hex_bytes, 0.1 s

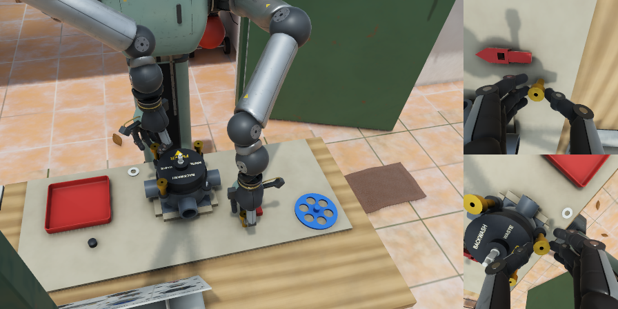R -177 763 735, -1 100 1, -81 -1 59, 22, tips 0 -19 144, 23 29 146, 0 20 147, -23 29 146. L 77 870 584, 1 100 0, 25 0 -97, 22, tips 0 14 143, 23 -29 146, 0 -25 148, -23 -29 147. Base. Camera 930, 3 73 68, 100 -4 0

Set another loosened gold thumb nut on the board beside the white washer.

7F77FF7F1800800800F1D800800800800800800800800800800800800800800800800800800F2C800800800800800800800800800800800800800800800
